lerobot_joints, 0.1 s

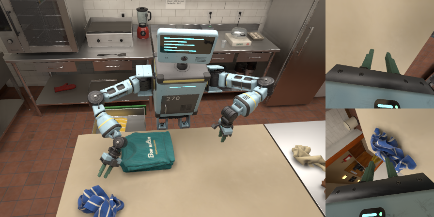R joints 101 69 -111 103 25 -66 36, 541 -518 956, 60 -52 -61, -16 67 -73, 31. L joints 127 48 -116 120 -81 76 -23, 402 218 1036, 1 1 -100, -100 1 -1, 34. Torso joints 489. Base. Camera 1164 -277 2004, -74 11 -67, 12 99 3
{"right_j1.pos": 100.6, "right_j2.pos": 68.5, "right_j3.pos": -111.5, "right_j4.pos": 103.2, "right_j5.pos": 24.8, "right_j6.pos": -66.4, "right_j7.pos": 36.4, "right_grip.pos": 28, "left_j1.pos": 127.4, "left_j2.pos": 47.8, "left_j3.pos": -115.6, "left_j4.pos": 119.5, "left_j5.pos": -80.8, "left_j6.pos": 75.8, "left_j7.pos": -23.2, "left_grip.pos": 31, "t1.pos": 489.5, "forward.pos": 0.0, "left.pos": 0.0, "turn_left.pos": 0.0}

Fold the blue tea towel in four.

{"right_j1.pos": 98.4, "right_j2.pos": 68.1, "right_j3.pos": -113.7, "right_j4.pos": 105.0, "right_j5.pos": 18.0, "right_j6.pos": -68.6, "right_j7.pos": 35.2, "right_grip.pos": 28, "left_j1.pos": 127.4, "left_j2.pos": 47.8, "left_j3.pos": -115.6, "left_j4.pos": 119.5, "left_j5.pos": -80.8, "left_j6.pos": 75.8, "left_j7.pos": -23.2, "left_grip.pos": 31, "t1.pos": 489.5, "forward.pos": 0.0, "left.pos": 0.0, "turn_left.pos": 0.0}
